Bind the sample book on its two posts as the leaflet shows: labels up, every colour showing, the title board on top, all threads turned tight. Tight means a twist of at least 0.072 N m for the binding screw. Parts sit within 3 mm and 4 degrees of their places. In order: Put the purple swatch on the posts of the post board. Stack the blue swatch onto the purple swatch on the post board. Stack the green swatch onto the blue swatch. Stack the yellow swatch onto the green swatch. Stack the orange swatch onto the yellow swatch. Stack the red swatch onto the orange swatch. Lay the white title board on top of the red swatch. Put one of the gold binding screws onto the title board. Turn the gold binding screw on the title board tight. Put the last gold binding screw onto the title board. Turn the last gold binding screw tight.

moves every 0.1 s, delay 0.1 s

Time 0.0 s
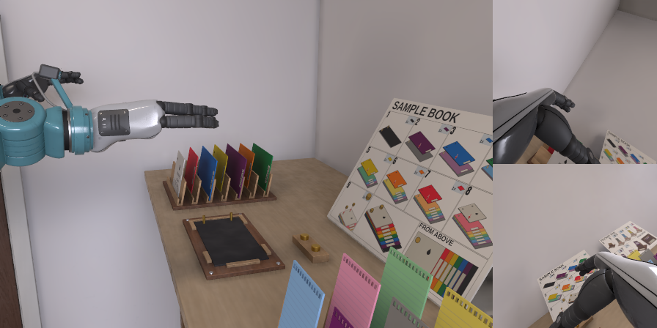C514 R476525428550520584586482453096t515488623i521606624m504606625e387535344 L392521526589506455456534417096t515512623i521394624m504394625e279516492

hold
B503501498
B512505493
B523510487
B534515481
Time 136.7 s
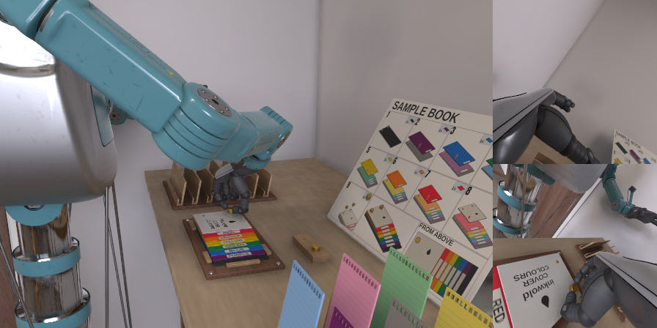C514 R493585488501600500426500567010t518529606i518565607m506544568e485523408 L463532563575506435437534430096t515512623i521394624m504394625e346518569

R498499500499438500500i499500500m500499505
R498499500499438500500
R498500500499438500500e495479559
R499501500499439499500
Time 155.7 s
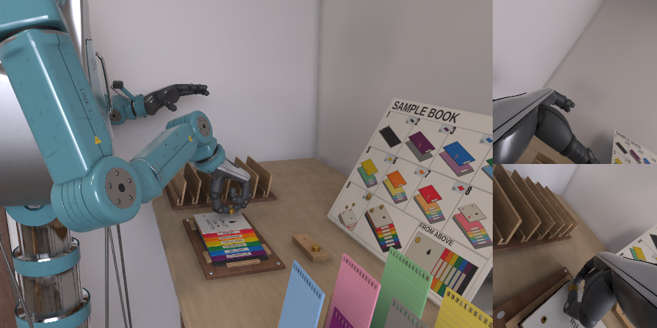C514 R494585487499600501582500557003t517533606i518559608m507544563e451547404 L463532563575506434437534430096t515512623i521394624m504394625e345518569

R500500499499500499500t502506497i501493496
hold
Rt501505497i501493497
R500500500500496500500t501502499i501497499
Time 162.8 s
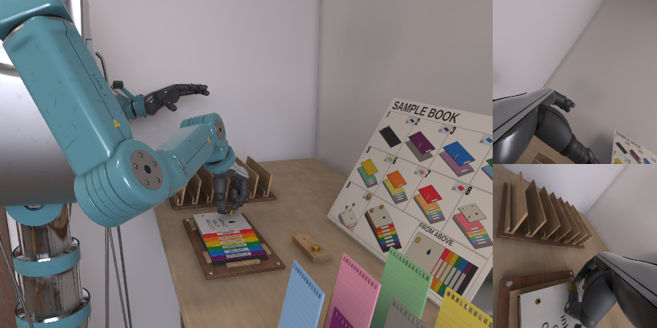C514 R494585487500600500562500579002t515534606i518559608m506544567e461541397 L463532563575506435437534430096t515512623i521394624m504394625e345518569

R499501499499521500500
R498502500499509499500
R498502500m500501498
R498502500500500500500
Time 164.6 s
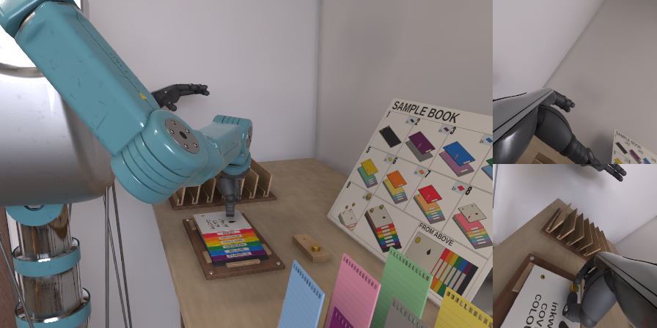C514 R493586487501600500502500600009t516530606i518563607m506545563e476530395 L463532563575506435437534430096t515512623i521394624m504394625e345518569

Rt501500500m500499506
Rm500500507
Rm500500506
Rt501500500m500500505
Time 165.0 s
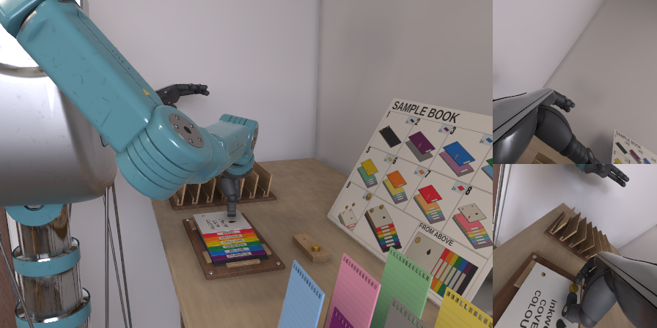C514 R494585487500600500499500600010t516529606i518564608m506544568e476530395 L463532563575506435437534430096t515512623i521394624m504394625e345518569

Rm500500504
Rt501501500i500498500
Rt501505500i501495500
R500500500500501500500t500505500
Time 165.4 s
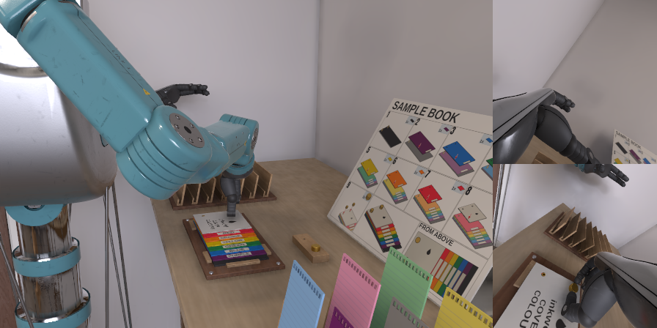C514 R494585487500600500499500600009t517530606i518564608m507544574e476530395 L463532563575506435437534430096t515512623i521394624m504394625e345518569

R500500500500502500500i501495500
R500500500500503500500i500501500
R500500500500504500500t500500499i500497498
R500501499500506500500t501505496i501492495m500500497
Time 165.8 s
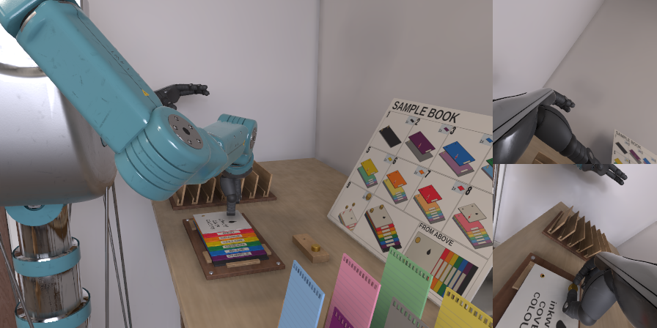C514 R494585487500600500502500600004t517534607i518561608m507544574e476530395 L463532563575506435437534430096t515512623i521394624m504394625e345518569

R500501499500514500500t501510494i502487493
R500500499500524500500m500500497
R499500499500529500500t502511495i502487494m500500497
R500500499500531500500m500500497
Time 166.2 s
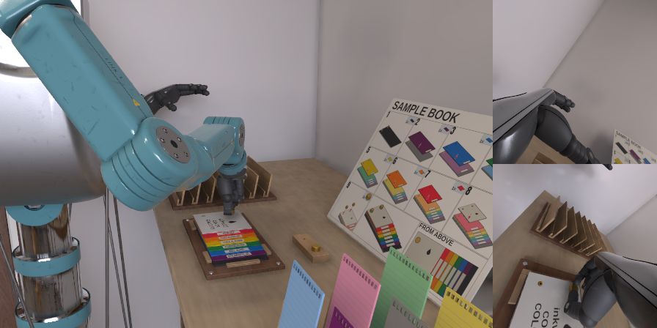C514 R494585487500600500527500596003t516534606i518560607m507544571e472533394 L463532563575506435437534430096t515512623i521394624m504394625e345518569

R500501499500531500500m500500497
R500501498500531500500t504512494m500500497
R500501498500531500500
R499501499499531500500m500500497
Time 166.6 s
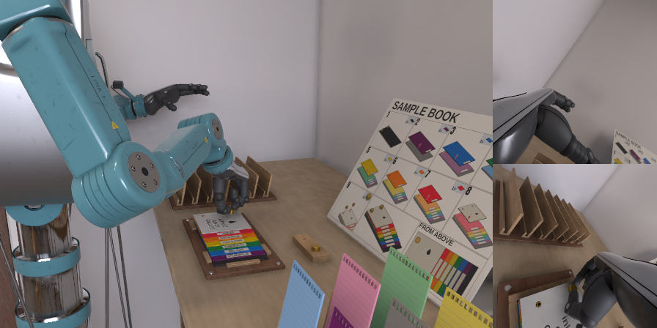C514 R494585487500600501566500575003t515534606i518559608m507544567e461541397 L463532563575506435437534430096t515512623i521394624m504394625e345518569

R498501499499521499500
R498501500499509499500t505512494m500500497
R499501500500502500500
hold
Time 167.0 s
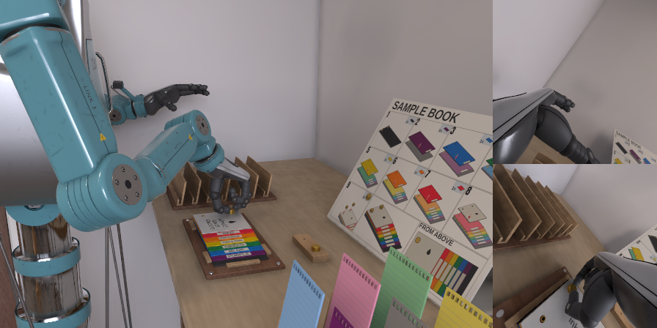C514 R494585487501600500582499557003t514534606i518559608m507544564e453545403 L463532563575506435437534430096t515512623i521394624m504394625e345518569

hold
R498501500499502500500
R498501500499504500500t506513493m500501499
R498502500500508500500i503487493
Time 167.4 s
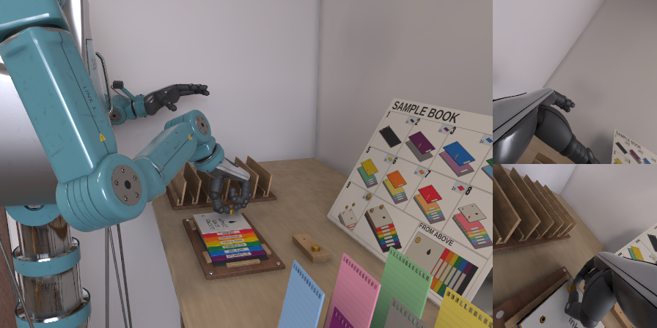C514 R494585487501600500583500555003t515534606i518559608m507544563e453546403 L463532563575506435437534430096t515512623i521394624m504394625e345518569

R498502500500513500500
R498502500500516501500
R497502502500515501500i497487491
R496501503500509500500
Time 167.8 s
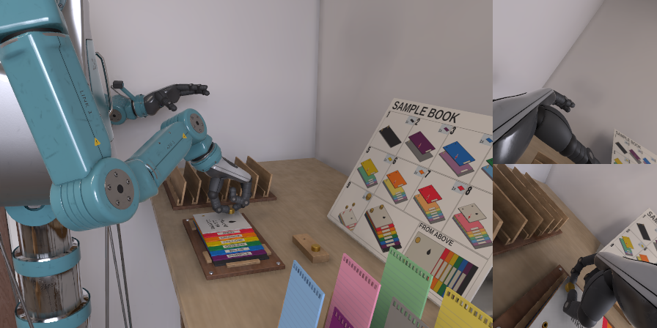C514 R494585486500600500592500538003t517533606i526558608m507545562e449547407 L463532563575506435437534430096t515512623i521394624m504394625e346518569

R497501502
hold
Rt506513492i497486491
hold
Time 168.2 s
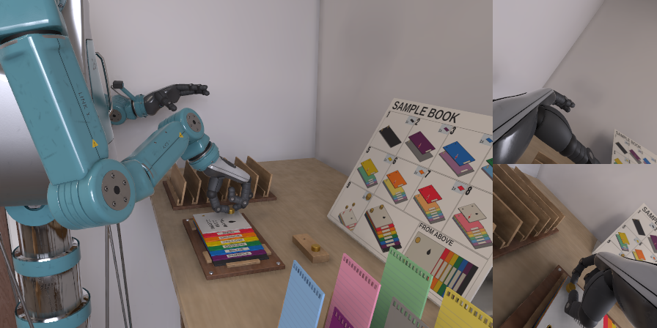C514 R494585486501600500594499533003t515534606i524559608m507545562e447548409 L463532563575506435437534430096t515512623i521394624m504394625e345518569

hold
Rt508513492
hold
hold
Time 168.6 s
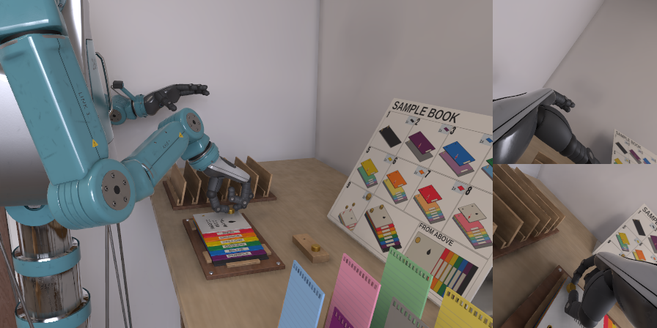C514 R494585487501600500594499534003t516534606i522559608m507545562e448548409 L463532563575506435437534430096t515512623i521394624m504394625e345518569

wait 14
Rt507512493i499486492
Rt504506497i499494497
Rt500499500i499500500
Ri500501500
Rt500498500i501502500
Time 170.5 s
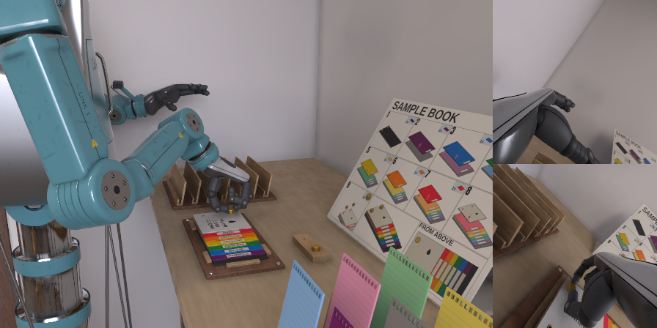C514 R494585487501600500594499534004t516534606i521559608m507545562e448548409 L463532563575506435437534430096t515512623i521394624m504394625e345518569

Rt500497501i501503500
Rt500495501i501504500
Rt500497500
Ri499503500m500499502
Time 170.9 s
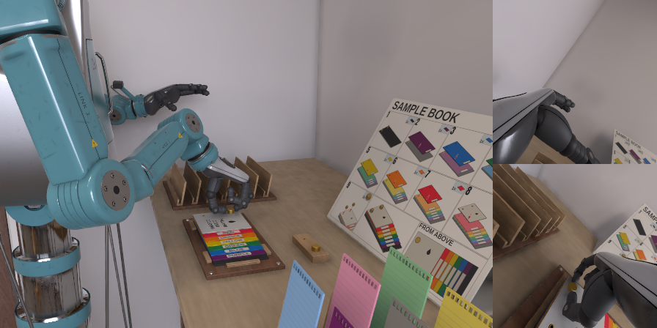C514 R493585487500600500594500534009t516530607i523563608m507545562e447548409 L463532563575506435437534430096t515512623i521394624m504394625e345518569

Ri498501500m500499506
Rt501500500i497501500
Ri497500499m500500506
Rm500500506
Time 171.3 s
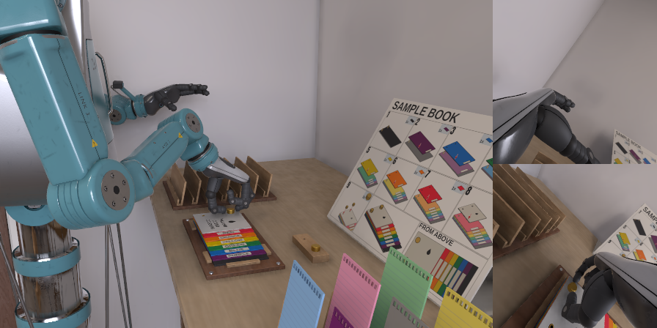C514 R493585487500600500594500534010t517529606i520565608m507544568e447548409 L463532563575506435437534430096t515512623i521394624m504394625e345518569

Ri498500500m500500505
Rm500500504
hold
hold
hold
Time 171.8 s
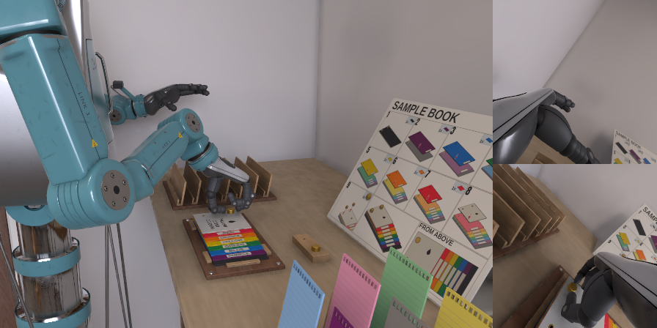C514 R493585487500600500594500534011t517529606i518565608m507544574e447548409 L463532563575506435437534430096t515512623i521394624m504394625e345518569

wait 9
R500499500500498500500t500497500i499502500
R500496500500496500500
R500492500500491500500
R501489500500487500500e514494489
R502490499500490500500e514494490
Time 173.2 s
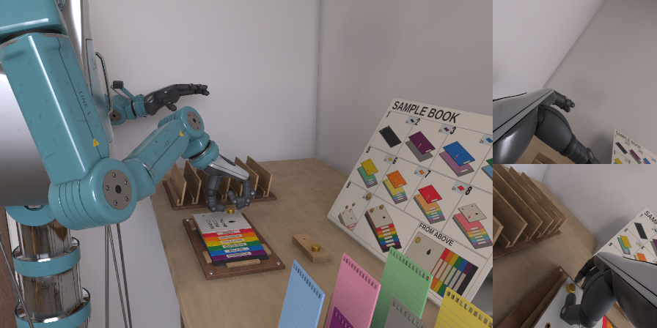C514 R493584487501600500592500540014t517526606i517567608m507544574e449548407 L463532563575506435437534430096t515512623i521394624m504394625e345518569

R504492496500494500500e510496493
R509491490500494501500
R516489484500492500500
R524492476500487500500
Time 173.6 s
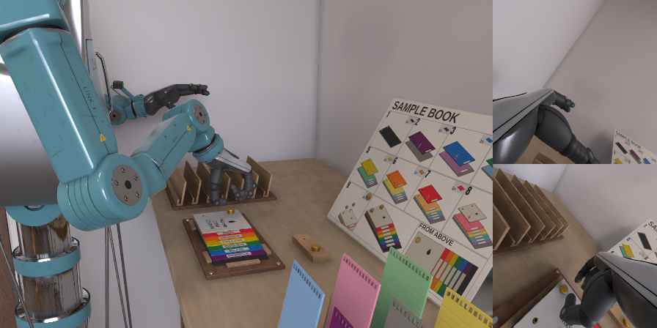C514 R495580485500600500586500551014t517526606i517567608m507544574e454545403 L463532563575506435437534430096t515512623i521394624m504394625e345518569

R531496468500482500500
R537498462500479501500
R541500459500478501500
R542500458500477500500
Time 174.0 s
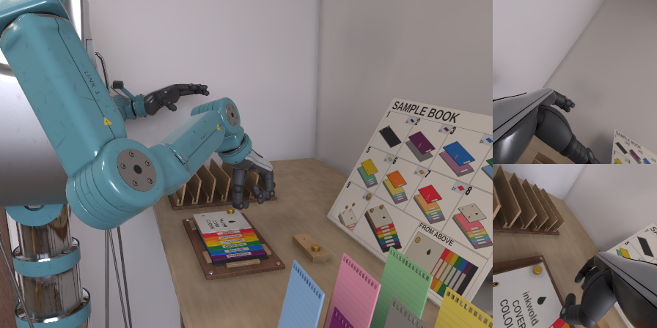C514 R508577472500600499571500571014t517526606i517567608m507544574e463537388 L463532563575506435437534430096t515512623i521394624m504394625e345518569

R542501458500477500500
R538502461501479500500
R533504466501482500500
R525506474501486500500
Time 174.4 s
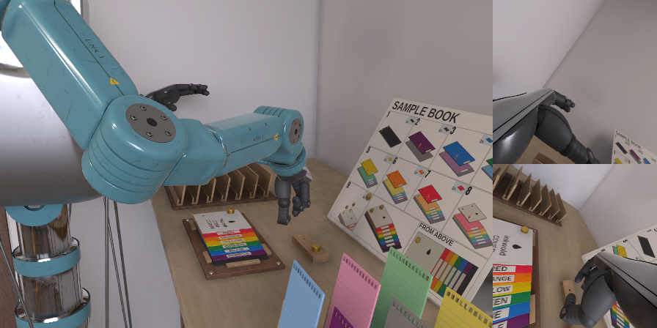C514 R525578455501600500544500590014t517526606i517567608m507544574e472523376 L463532563575506435437534430096t515512623i521394624m504394625e345518569

R518507482500489500500
R510507490500493500500
R505505495500496500500
R502503498
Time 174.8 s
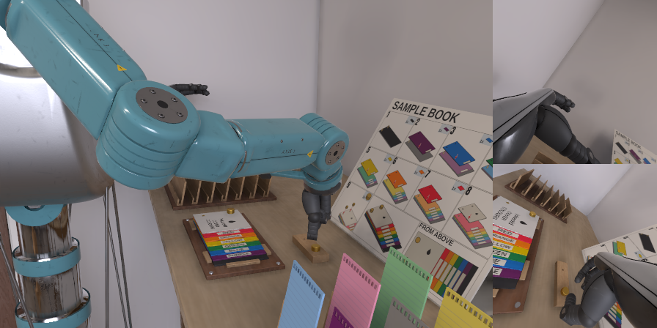C514 R533581446500600501529499596014t517526606i517567608m507544574e476520377 L463532563575506435437534430096t515512623i521394624m504394625e345518569

hold
hold
hold
hold
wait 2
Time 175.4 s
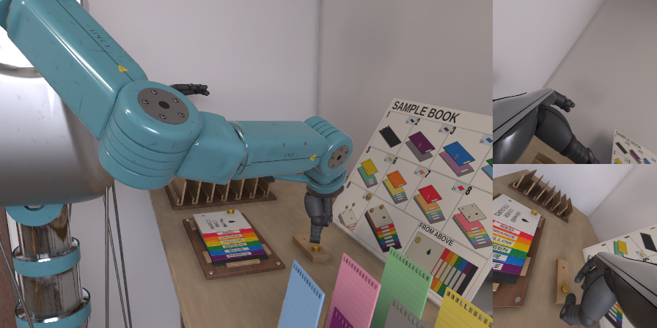C514 R534581446500600501528499596014t517526606i517567608m507544574e476521377 L463532563575506435437534430096t515512623i521394624m504394625e345518569

R499506504
R499513507499501501500
R499516507
R500515504
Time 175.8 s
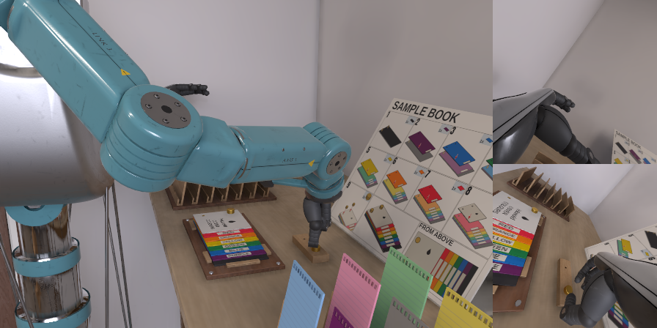C514 R534585448500600500528500596014t517526606i517567608m507544574e476522379 L463532563575506435437534430096t515512623i521394624m504394625e345518569

R500512501
R500508500
hold
hold
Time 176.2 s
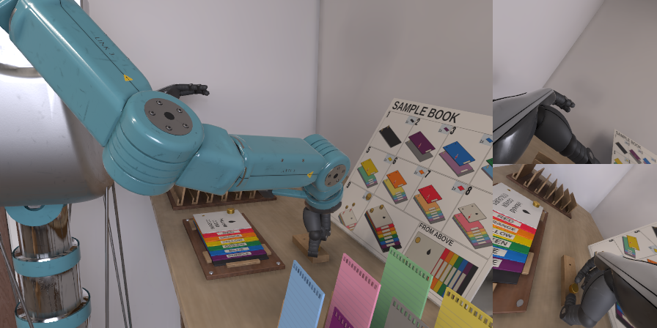C514 R534589448500600500529500596014t517526606i517567608m507544574e476524381 L463532563575506435437534430096t515512623i521394624m504394625e345518569

R500500500
hold
Rt500503500i500497500
Rt500508500i501491500
Rt501511500i501494500
Ri501494500
Rt500499500i500499499
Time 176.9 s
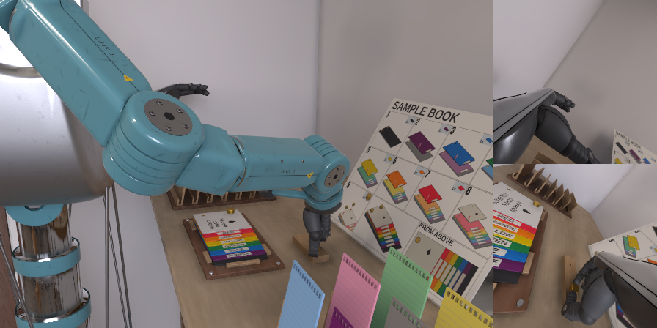C514 R534589448500600500529500596005t517532607i518561608m507544574e476524381 L463532563575506435437534430096t515512623i521394624m504394625e345518569

Rt500496499i501496498m500500499
Rt500499497i501494496m500500497
Rt500502497
Rt501505498i501494498m500500497
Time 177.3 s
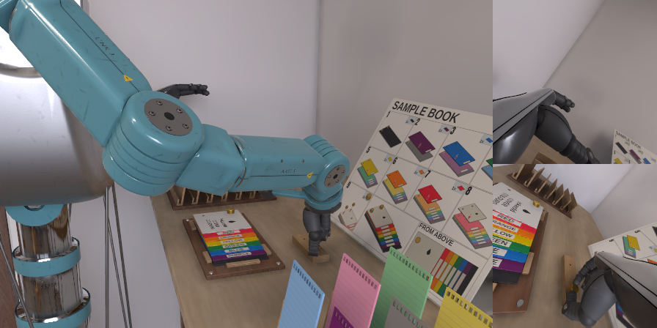C514 R534589448500600500529500596006t518531606i518559607m507544573e476524381 L463532563575506435437534430096t515512623i521394624m504394625e345518569

Rt500503499i501495499m500500497
Rt500501500i501496499m500500497
Rt499500500i500497499m500500497
Rm500500497
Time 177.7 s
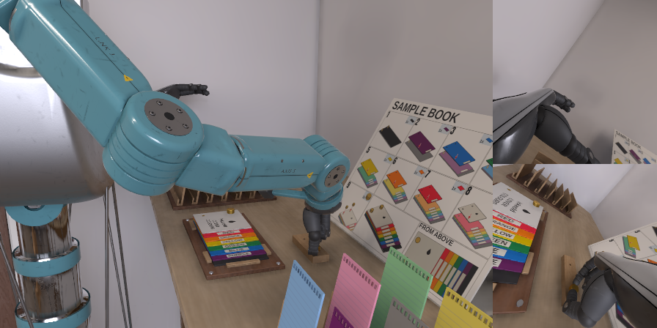C514 R534589448500600500529500596004t518533606i519559608m507544569e476524382 L463532563575506435437534430096t515512623i521394624m504394625e345518569

R500498500
R500495500
R500492500
R499489500500498500500t501502499i501495498
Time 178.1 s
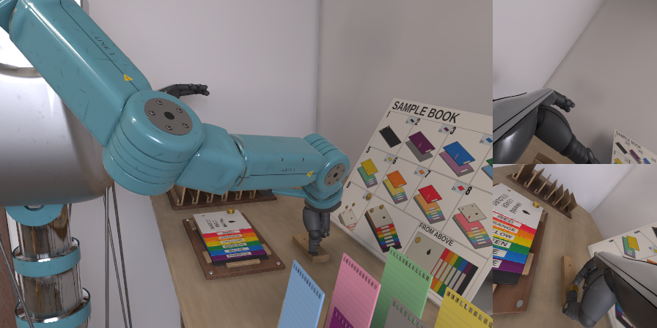C514 R534588448500600500529501596004t517532606i518559608m507544566e476523381 L463532563575506435437534430096t515512623i521394624m504394625e345518569

R495486503500486500500
R489483508500473500500
R479486514500465500500t500502499
R470491519500460500500t500503498i501494497m500501499
